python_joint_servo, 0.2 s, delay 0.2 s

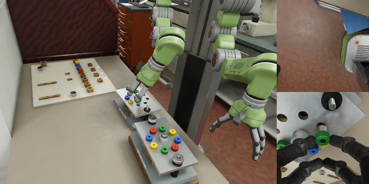R joints -48 35 23 52 84 159 119, 507 123 115, 20 -37 -91, 88 47 0, 16, tips 18 -16 146, 18 16 147, -18 7 144, -18 -7 144. L joints 44 -21 72 64 116 153 162, 358 468 72, 0 0 -100, 0 -100 0, 126, tips 18 74 147, 18 -74 147, -18 -74 147, -18 74 147. Torso joints 759. Base. Camera 914 590 520, -57 -63 -53, -77 64 7
right.servo_j([-0.832, 0.610, 0.409, 0.913, 1.468, 2.770, 2.083])
right.gripper.move(0.016)
right.move_thumb(0.018, -0.016, 0.146)
right.move_index(0.018, 0.016, 0.147)
right.move_middle(-0.018, 0.007, 0.144)
right.move_ring(-0.018, -0.007, 0.144)
left.servo_j([0.771, -0.370, 1.263, 1.109, 2.019, 2.669, 2.819])
left.gripper.move(0.126)
left.move_thumb(0.018, 0.074, 0.147)
left.move_index(0.018, -0.074, 0.147)
left.move_middle(-0.018, -0.074, 0.147)
left.move_ring(-0.018, 0.074, 0.147)
torso.move(0.759)
base.move(0.000, 0.000, 0.000)

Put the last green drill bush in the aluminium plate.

right.servo_j([-0.832, 0.598, 0.422, 0.914, 1.460, 2.778, 2.073])
right.gripper.move(0.000)
right.move_thumb(0.018, -0.009, 0.143)
right.move_index(0.018, 0.006, 0.143)
right.move_middle(-0.018, 0.005, 0.144)
right.move_ring(-0.018, -0.006, 0.143)
